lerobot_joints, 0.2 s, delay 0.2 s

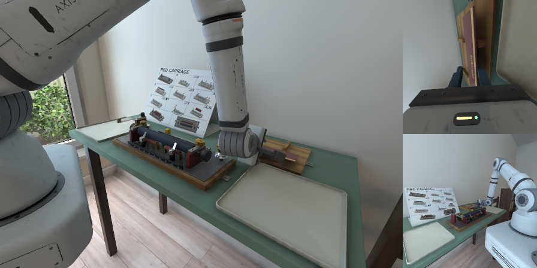R joints 17 47 120 -40 -56 99, 677 -64 43, 87 29 -39, -37 -12 -92, 34. Torso joints 467. Base. Camera 179 -402 307, 55 75 -37, 81 -58 4
{"j1.pos": 17.0, "j2.pos": 46.9, "j3.pos": 119.6, "j4.pos": -39.9, "j5.pos": -56.1, "j6.pos": 99.4, "grip.pos": 31, "t1.pos": 467.0, "forward.pos": 0.0, "left.pos": 0.0, "turn_left.pos": 0.0}

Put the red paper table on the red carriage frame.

{"j1.pos": 17.2, "j2.pos": 46.9, "j3.pos": 119.7, "j4.pos": -39.9, "j5.pos": -56.6, "j6.pos": 99.2, "grip.pos": 0, "t1.pos": 467.2, "forward.pos": 0.0, "left.pos": 0.0, "turn_left.pos": 0.0}
